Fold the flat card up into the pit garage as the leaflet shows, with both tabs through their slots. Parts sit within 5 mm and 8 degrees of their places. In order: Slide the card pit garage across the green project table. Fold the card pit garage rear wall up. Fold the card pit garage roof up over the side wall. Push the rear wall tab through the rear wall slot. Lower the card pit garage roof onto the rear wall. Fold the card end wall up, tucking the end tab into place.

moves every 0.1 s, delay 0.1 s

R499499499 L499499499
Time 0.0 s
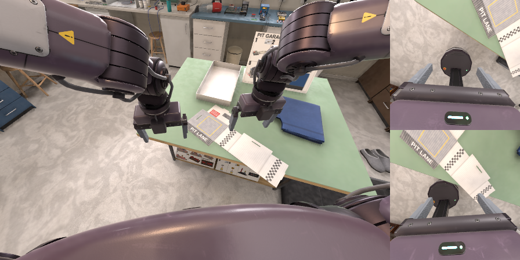C555 R546592317500600500599500512110e599495269 L478592306500600500599500512110e429482256

B500502499
B502506495
B504513489
B505519483
B507526479
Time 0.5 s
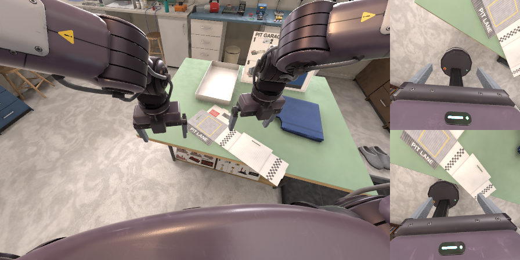C555 R545592317499600500599501512110e598495270 L477591306500600500599501512110e429482256

B509531474
B511537469
B512542465
L500500499 B514546461
B516551457
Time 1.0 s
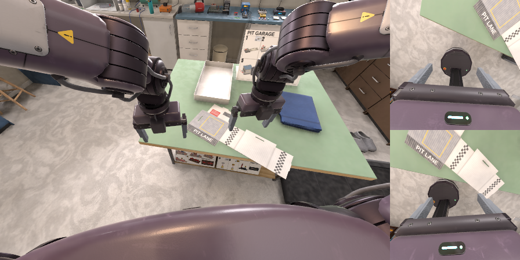C555 R545592317500600500599500513110e600495271 L477591306500600500599500512110e431482255

B517555454
B518558451
B519561448
B520564446
B520565445
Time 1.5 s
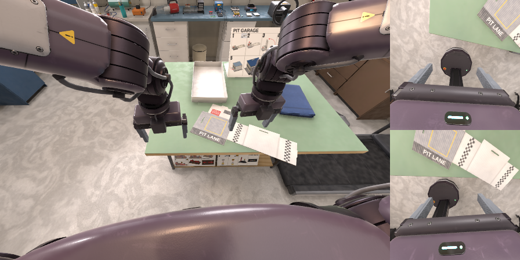C555 R546592318500600500599500512110e599495270 L478591306500600500599500512110e429482257

B521567443
B522567443
B522568443
B521567443
B521566444
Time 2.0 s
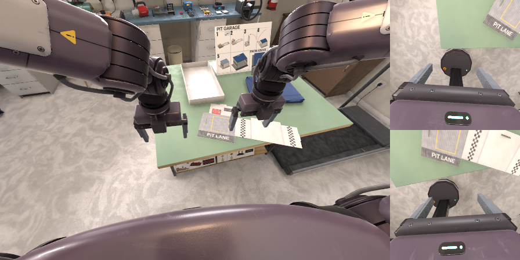C555 R546592318500600500599500512110e599495269 L478592306500600500599500512110e430482257

B520564446
B519562447
B519559449
B518556452
B516553456
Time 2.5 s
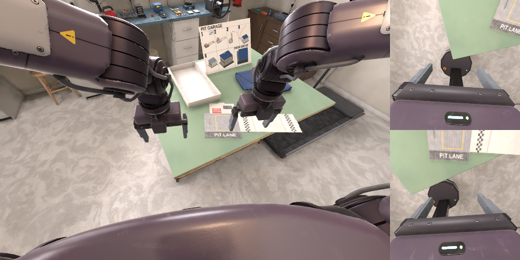C555 R546592317500600500599500512110e599495269 L478592306500600500599500512110e430482257

B514549459
B513543463
B511538468
B509533472
B508528477
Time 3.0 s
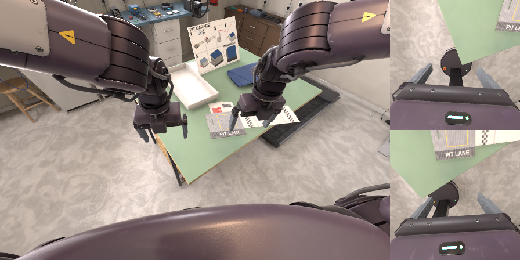C555 R546592317500600500599500512110e601495270 L478592306500600500599500512110e432482255

B506522482
B504516487
B503509492
hold
hold
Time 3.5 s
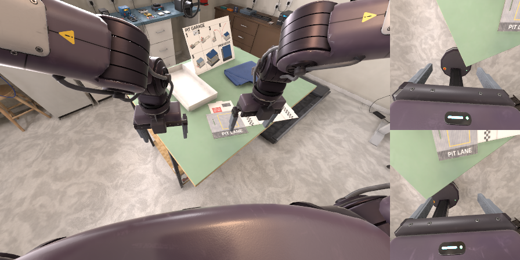C555 R546592317500600500599500512110e600495269 L478592306500600500599500512110e430482256

hold
hold
hold
hold
R499499499
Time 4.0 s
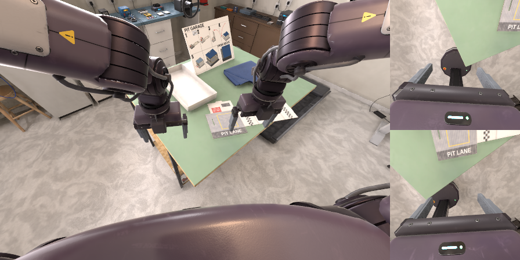C555 R546592317500600500599500512110e599495269 L478591306500600500599500512110e429482256

R501499500
R504498502501499501500
R507497504502499501500
R510496505503498501500
R513495507504498502500e507501489
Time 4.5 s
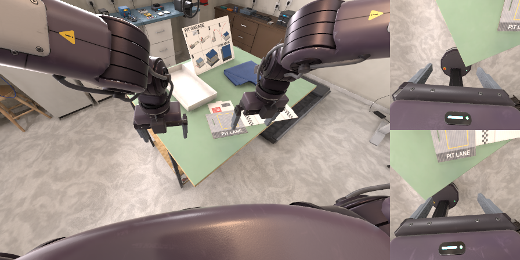C555 R549591319498600502599501514110e602496267 L478592306500600500599500512110e429482256

R516494508505497502500e508501487
R518494509505496502500e510503487
R520494509505496502500e511505486
R522495510506496502500e513507484
R524495510507494503500e515509483
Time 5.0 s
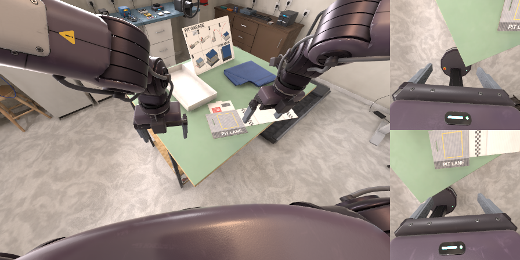C555 R560589325493599512598504522110e608498258 L478591306500600500599500512110e429482256

R525496509507493503500e516512482
R525498508507493503500e516514482
R524501507508492503500
R522503506509490502500
R520506505508489502500
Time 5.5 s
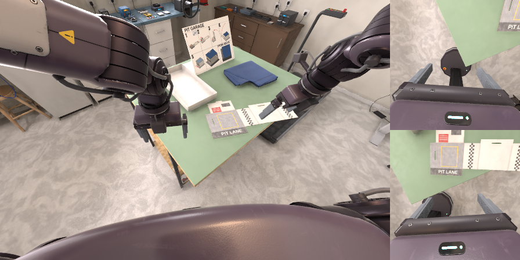C555 R574589330484596524592506538110e618508246 L478591306500600500599500512110e429482256

R516509505508488502500e516525488
R512512505509486502500e517530490
R508515504509484501500e515531492
R502518505510483500500e513532496
R496520505510482500500e511533500
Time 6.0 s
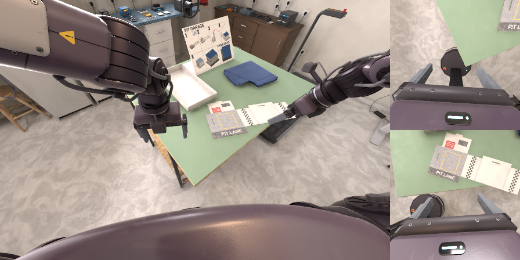C555 R580597334472590534577501563110e626524241 L478592306500600500599500512110e429482257

R490521506510480499500e510535505
R484521507510478498500e508534510
R479521507511476497500e505534514
R474521507512475496500e503530516
R470520507512474495500e502527521
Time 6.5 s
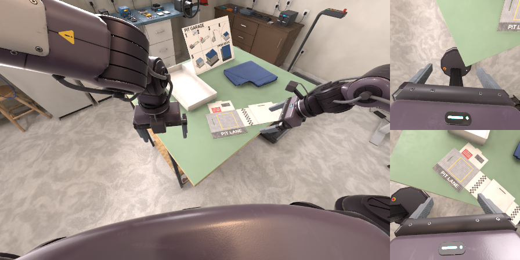C555 R570609339459584536543482589110e630541246 L477591306500600500599500512110e429482256

R468519506512473494500e499524524
R466517506513472492500
R466517505513472491500e495516527 Le502501502
R467514504513472490500e494511528
R468512505515469487500e492506531
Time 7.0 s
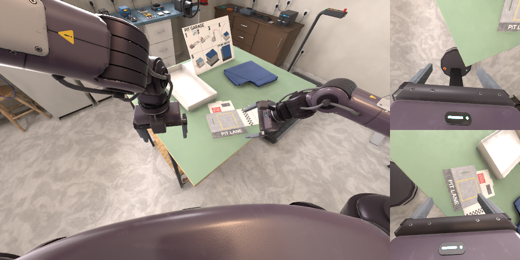C555 R553619342453582532488458590110e628551259 L478591306500600500599500512110e429482256

R472513503514471487500e491501530
R477511503514472486500e490497528
R482510503513473485500e489494527
R487509503512474485500e488491525 Le502500503
R492507504512475484500e488488522 Le501502502
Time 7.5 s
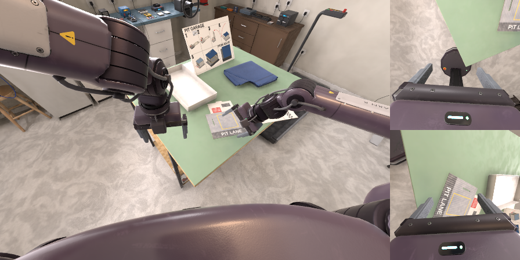C555 R541626345460587530434450556110e622550274 L478592306500600500599500512110e429482256

R496506505512476484500e488486520
R500504506511478484500e488484518
R504503507510480484500e488483516
R507502507509481484500e489485514
R509500507508483485500e490484511
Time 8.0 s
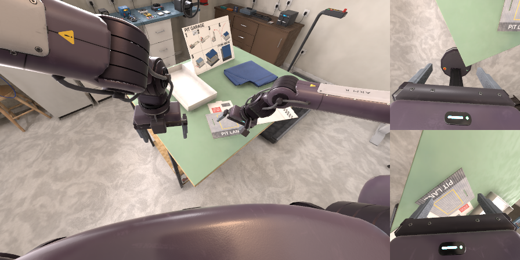C555 R543629349474591534406469512110e617541283 L478592306500600500599500512110e429482256

R510499507507485486500e491484509
R511498507506487487500e492486507
R511497507505489489500e492486506
R510497506505491490500e492486505
R509497505504493491500e494489504
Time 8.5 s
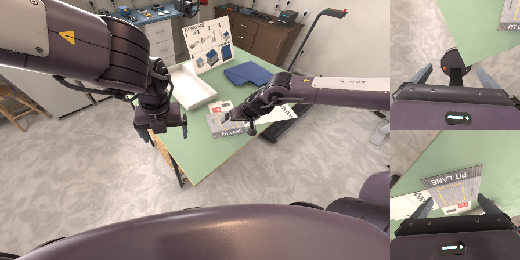C555 R549628353487591539401492486110e612532286 L478591306500600500599500512110e429482256

R507497503502494493500e495493504
R505497503502496496500e496495503
R502498501501498498500
R501499499
hold
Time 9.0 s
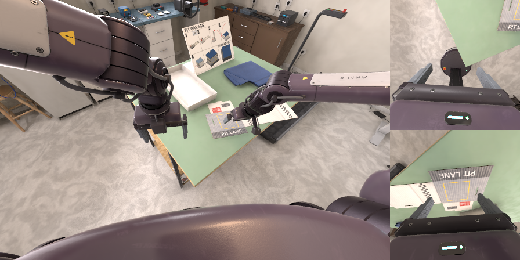C555 R552628355491591541402500479110e611530286 L478592306500600500599500512110e429482256

hold
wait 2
R499499498
R498498497
hold
hold
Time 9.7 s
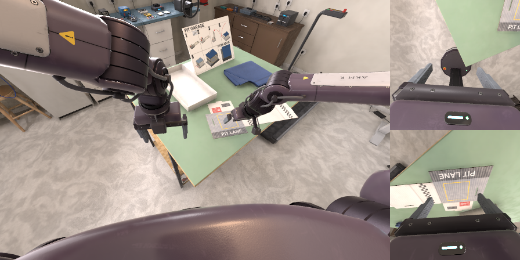C555 R551627354491591541402499479110e611530286 L478592306500600500599500512110e429482256

hold
R497507512e493508511 L494502499500480496500e472516514
R494516524e488517519 L488505500500459493500e445532524
R492521524500500499500e489523518 L483507502499453492500e449532516
R494521519e491523514 L484507501497453492500e460526505
R498521511e492518511 L487506498496453492500e461529503
